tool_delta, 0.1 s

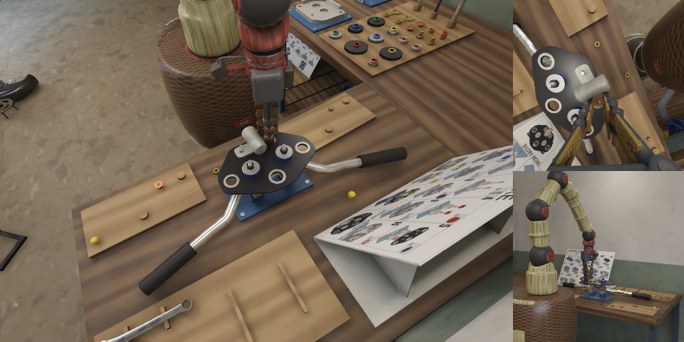R -4 439 409, 0 100 0, -7 0 100, 18. Camera 1422, -6 82 57, 100 7 0

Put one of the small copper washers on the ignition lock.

R500500501500500500510
